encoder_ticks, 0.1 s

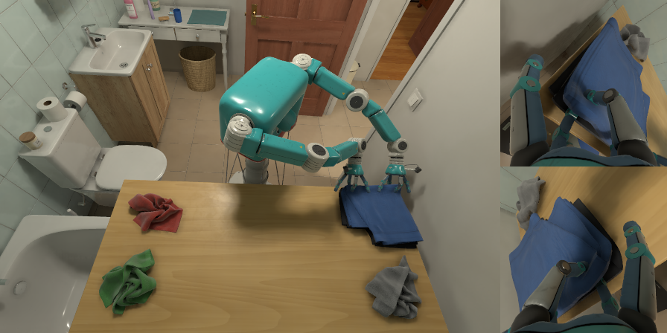R joints 85 -5 -86 47 49 -105 -50, 534 -36 896, 39 -64 -66, -31 58 -75, 2, tips 0 2 119, 75 0 122, 0 17 119, -77 0 122. L joints 88 17 -140 28 -142 -40 93, 706 83 891, 41 -67 -61, 39 -48 79, 2, tips 0 9 122, 76 0 122, 0 -7 117, -76 0 122. Torso joints 450. Base. Camera 393 -787 1881, -28 50 -82, 84 54 4
3016,1993,1065,2587,2611,850,1478,2,0,2,119,75,0,122,0,17,119,-77,0,122,3046,2240,458,2365,431,1598,3111,2,0,9,122,76,0,122,0,-7,117,-76,0,122,450,0,0,2048

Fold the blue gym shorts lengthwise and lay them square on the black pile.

3017,1994,1066,2588,2611,849,1478,0,0,4,114,85,0,117,0,-1,110,-86,0,117,3049,2241,457,2368,430,1598,3113,0,0,0,113,85,0,117,0,4,110,-86,0,117,450,0,0,2048
